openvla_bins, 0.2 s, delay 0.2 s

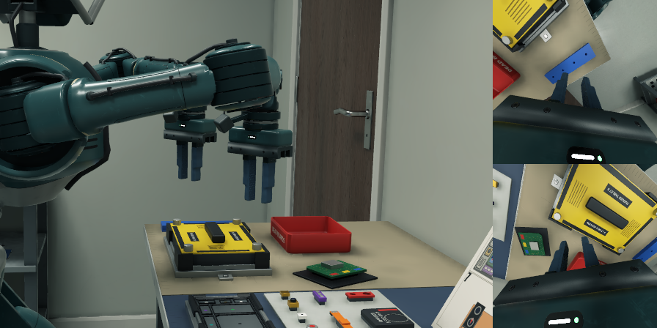R 21 56 1327, -3 99 14, -80 -11 60, 27. L -122 22 1581, -3 99 15, -79 -11 60, 27. Base. Camera 371, 3 -99 -14

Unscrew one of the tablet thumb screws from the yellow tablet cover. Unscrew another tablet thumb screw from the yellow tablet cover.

128 133 122 124 205 139 52 126 135 108 126 208 141 52 128 128 128
